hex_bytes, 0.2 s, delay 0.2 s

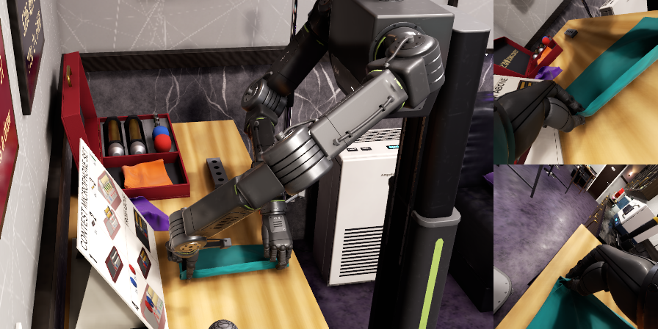R 105 894 1203, 0 100 0, 21 0 -98, 0, tips 12 30 105, 20 39 104, 5 40 105, -8 36 47, -19 35 42. L -100 895 1168, 0 100 0, 21 0 -98, 0, tips 12 -30 104, 21 -39 105, 5 -40 105, -9 -36 47, -18 -35 42. Base. Camera 911, 1 47 88, 100 -3 0

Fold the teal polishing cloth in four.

7FE8277FF800800800FE77DA6C089984F90185A8189008608017F18298077E481F80581C7F1800800800FFF7DA94088D8496F985781670085880680682180980D833800800800
